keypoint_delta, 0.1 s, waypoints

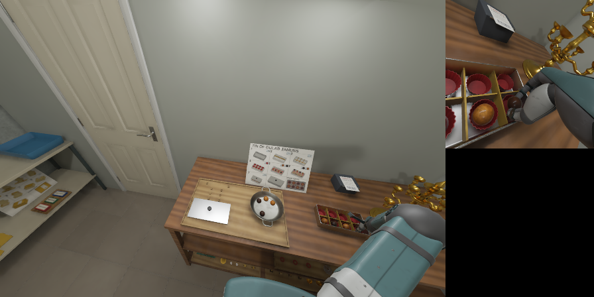R 755 851 362, 2 100 7, 89 -5 46, 14, tips 15 26 124, 15 66 125, 7 44 69. Base. Camera 890, 0 63 78, 100 0 0

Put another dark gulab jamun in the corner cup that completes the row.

R499499500515499508489500495t500503500i500497500m500500500 B500500500
